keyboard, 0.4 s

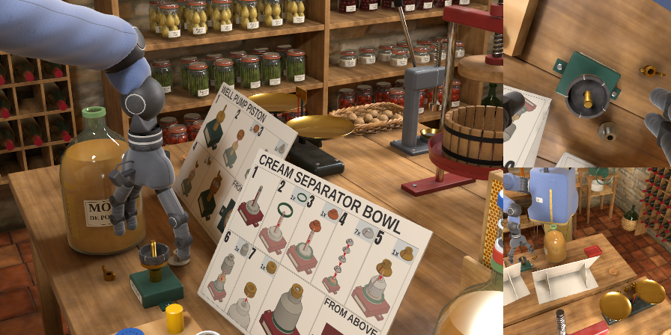R -193 604 1145, 0 100 0, -76 0 65, 135, tips 0 -80 177, 15 78 179, -15 78 178. Base. Camera 729, -1 38 92, 100 2 0

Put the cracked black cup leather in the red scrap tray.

> f9 x27 thumb 0 9 0 index 0 -15 0 middle 0 -16 0
